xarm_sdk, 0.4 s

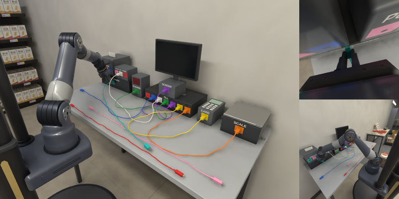R 605 337 54, 46 0 -89, 1 -100 1, 15. Base. Camera -183 -789 551, 66 61 -44, 67 -74 0
arm.set_servo_cartesian([604.6, 337.3, 53.5, 179.7, -27.3, 0.5])
arm.set_gripper_position(114)
base.move(0.0, 0.0, 0.0)

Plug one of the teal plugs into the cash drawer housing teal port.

arm.set_servo_cartesian([601.8, 337.3, 52.2, 180.0, -28.6, 0.4])
arm.set_gripper_position(0)
base.move(1.0, 0.1, -0.1)
